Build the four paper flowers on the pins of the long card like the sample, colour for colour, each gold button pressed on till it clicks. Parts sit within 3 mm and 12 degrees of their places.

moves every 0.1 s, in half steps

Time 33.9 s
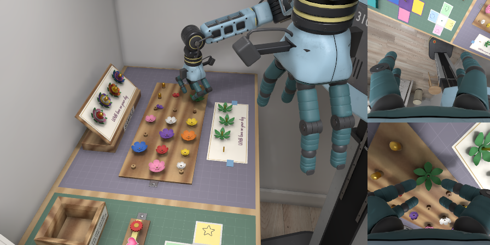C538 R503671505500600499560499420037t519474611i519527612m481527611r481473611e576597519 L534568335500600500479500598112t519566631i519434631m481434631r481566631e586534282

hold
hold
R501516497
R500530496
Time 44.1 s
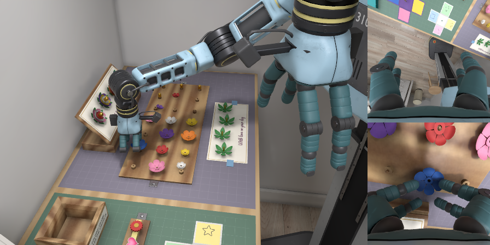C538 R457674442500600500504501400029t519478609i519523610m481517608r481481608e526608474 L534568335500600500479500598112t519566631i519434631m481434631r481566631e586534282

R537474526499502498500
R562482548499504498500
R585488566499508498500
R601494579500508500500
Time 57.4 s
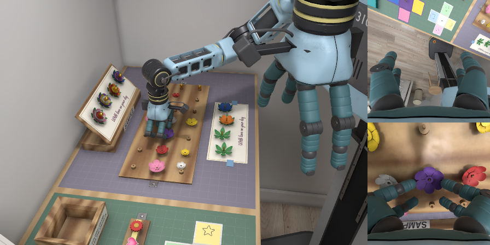C538 R477676458500600500476500403037t519473611i519527611m481526611r481473611e545614493 L534568335500600500479500598112t519566631i519434631m481434631r481566631e586534282

R503506501t500502499i500497499m500497499r500503499
R502504499t500501498i500499498m500499498r500502498
Rt500502498i500498498m500498498r500502498
R502498499t500505498i500495497m500495497r500505497
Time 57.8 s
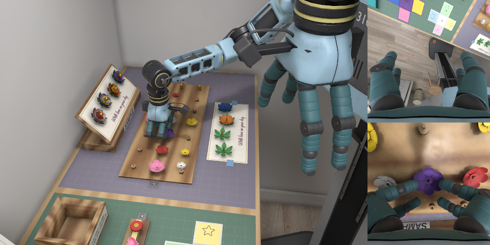C538 R477677458500600500476500403029t519477609i519523609m481522609r481478609e545615492 L534568335500600500479500598112t519566631i519434631m481434631r481566631e586534282

R502492499t500506498i500494497m500493497r500506497
R503482501t500504499i500494498m500496499r500504499
R503468501i500495498m500499500r500501500
R512464502
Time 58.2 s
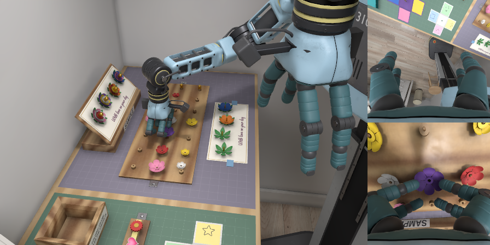C538 R477673458500600500476500403029t519478609i519523610m481517607r481482607e545614493 L534568335500600500479500598112t519566631i519434631m481434631r481566631e586534282

R529468503500498500500
R561478505
R595486503499494498500
R622492505499494498500i500494497e584492554
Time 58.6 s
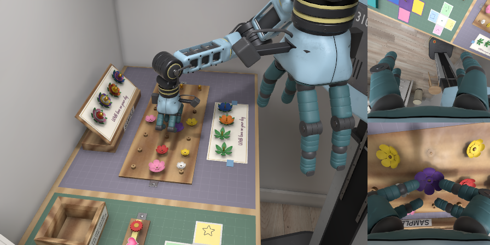C538 R487670459500600500478500402029t519478610i519523610m481518607r481482607e551613498 L534568335500600500479500598112t519566631i519434631m481434631r481566631e586534282

R635496506499492498500t500504498i500493497m500499500r500501500
R641500505500492500500
R641502505500492500500
R630508504499492498500
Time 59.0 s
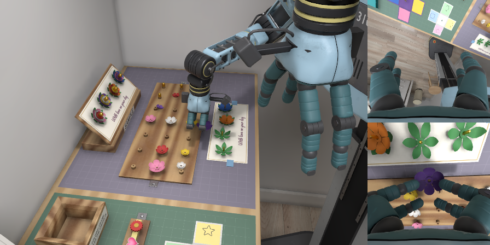C538 R510670460499600500482500402029t519478609i519523610m481517607r481483607e566610508 L534568335500600500479500598112t519566631i519434631m481434631r481566631e586534282

R606512503
R572512502499496498500
R540508503
hold
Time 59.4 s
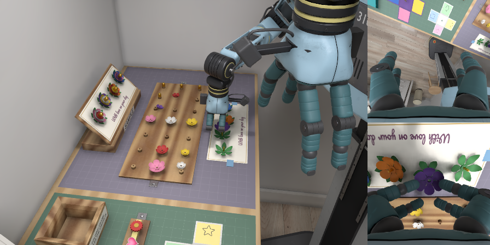C538 R521672460499600500485500401029t519478609i519523610m481517607r481483607e575605513 L534568335500600500479500598112t519566631i519434631m481434631r481566631e586534283

hold
hold
hold
R502506499
R502514499500498500500
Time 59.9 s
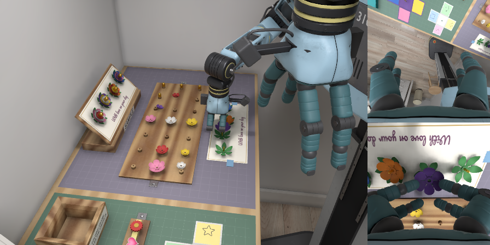C538 R521672460500600500485500401029t519478609i519523610m481517607r481483607e575605513 L534568335500600500479500598112t519566631i519434631m481434631r481566631e586534283

R502516499
R503514501
R501512502
R501512502
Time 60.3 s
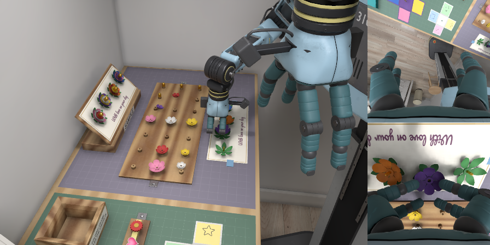C538 R521675460500600500486500401029t519478609i519523610m481517607r481483607e575605512 L534568335500600500479500598112t519566631i519434631m481434631r481566631e586534282

R500514500500500500500
R502514499
R502514499
R503512501t500503499i500495498
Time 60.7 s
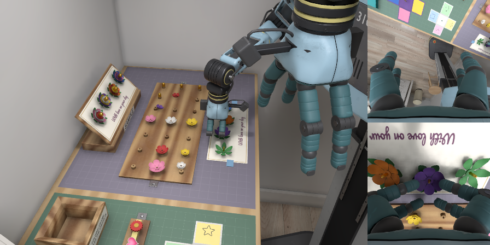C538 R521677460500600500486500401029t519478610i519523610m481517607r481483607e575606512 L534568335500600500479500598112t519566631i519434631m481434631r481566631e586534282

Rt500501499i500498499
R502502499t500499500i500501500m500501500r500499500
R502496499t500497500i500503501m500503500r500497500
R502494499t500496501i500504502m500506500r500494500
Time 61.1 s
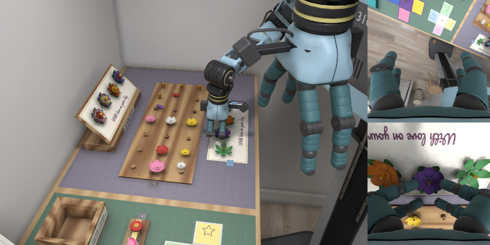C538 R521678460500600500486500401032t519477610i519525610m481518607r481482607e575606511 L534568335500600500479500598112t519566631i519434631m481434631r481566631e586534282

R500490500t500491506i500509507m500512507r500488507
R503488501i500506504m500511507r500489507
R503478501i500504503m500509506
R500470500t500503497i500497497m500500499r500500499
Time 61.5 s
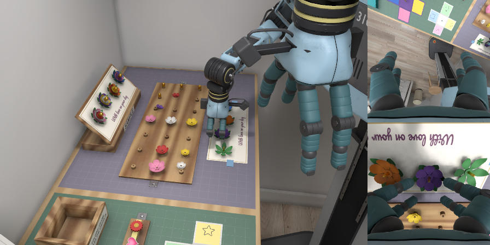C538 R521675460500600500486500401046t519469615i519531615m481529614r481471614e575606512 L534568335500600500479500598112t519566631i519434631m481434631r481566631e586534282

R487468490500502500500t500503498i500496499m500496497r500504497
R468472476500504500500t500503496i500496496m500497497r500502497
R445480456500508500500t500501499i500497498m500498499r500502499
R420486440500512500500t500504498i500495497m500496498r500504498
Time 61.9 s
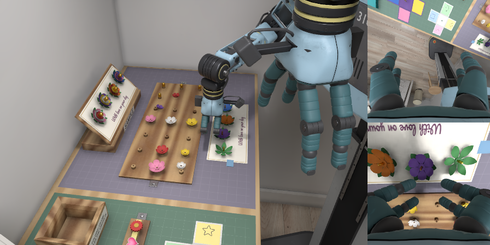C538 R515671456500600500483500401037t519473611i519526611m481526611r481474611e572608510 L534568335500600500479500598112t519566631i519434631m481434631r481566631e586534283

R407490429500514500500t500501500i500499500m500499500r500501500
R401494425500514500500i500501500m500501500r500499500
R400496423500512500500t500499500
R402496422501512502500
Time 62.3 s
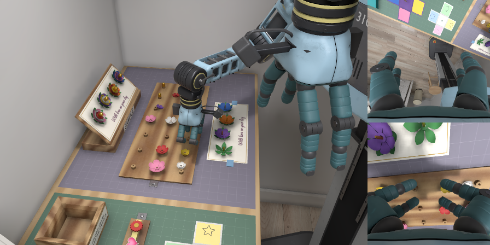C538 R499671444501600500475501403036t519474611i519526611m481526611r481474611e558618496 L534568335500600500479500598112t519566631i519434631m481434631r481566631e586534283

R402496422499514503500
R401496425499514503500
R401494425499514503500e411492412
R403494426499514503500e409478419
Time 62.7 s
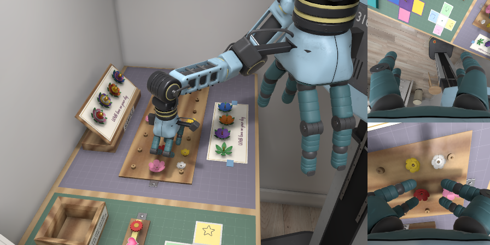C538 R483670431501600500468501405036t519474611i519526611m481526611r481474611e544620480 L534568335500600500479500598112t519566631i519434631m481434631r481566631e586534282

R418492439499512503500
R437494455
R463496474499504503500
hold
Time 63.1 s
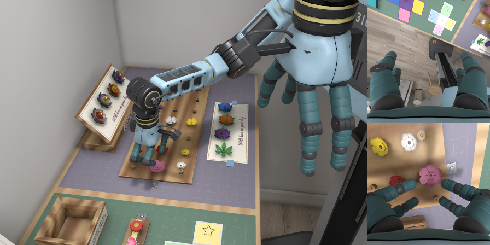C538 R472669423501600500463500407036t519474611i519526611m481526611r481474611e533616470 L534568334500600500479500598112t519566631i519434631m481434631r481566631e586534282

R497498497
hold
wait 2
R501518502500502500500
R498534501
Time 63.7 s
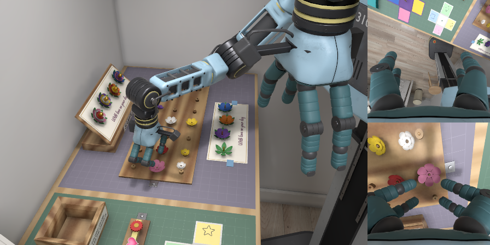C538 R472670423500600500463500407036t519474611i519526611m481526611r481474611e533616470 L534568334500600500479500598112t519566631i519434631m481434631r481566631e586534282

R500540500
R500534500
R503522501
R501514502t500504498i500496498m500496498r500504498
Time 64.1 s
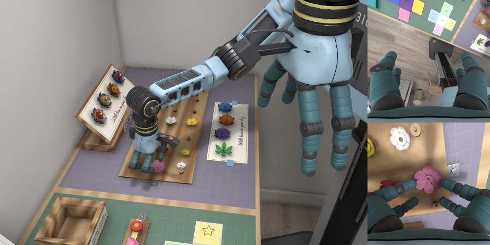C538 R472676423500600500462500407036t519474611i519526611m481526611r481474611e533616468 L534568334500600500479500598112t519566631i519434631m481434631r481566631e586534282

Rt500501500i500499500m500499500r500501500
R501504502t500502499i500496498m500496498r500504498
Rt500502499r500504499
Rm500495499r500505499
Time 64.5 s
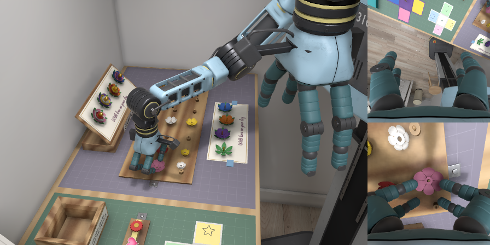C538 R472677423500600500463500407031t519476610i519524610m481523609r481477609e533616468 L534568334500600500479500598112t519566631i519434631m481434631r481566631e586534282

R503496501t500506499i500494499m500495500r500505500
R503488501i500495500
R503476501t500501499i500499499m500500499r500501499
R503466503t500502498i500495497m500498498r500502498
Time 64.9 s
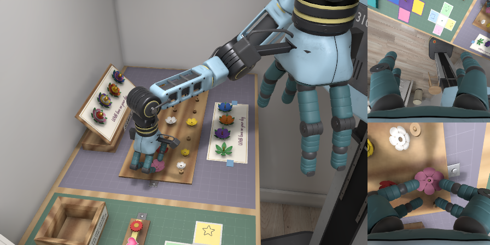C538 R472675423500600500462500407029t519478610i519523611m481519609r481482609e533616469 L534568334500600500479500598112t519566631i519434631m481434631r481566631e586534282

R518466507500498500500i500494496m500498498r500503498
R539474516500496500500t500503498i500493496m500496498
R571484529500492500500
R598488537500488500500t500504498i500494497
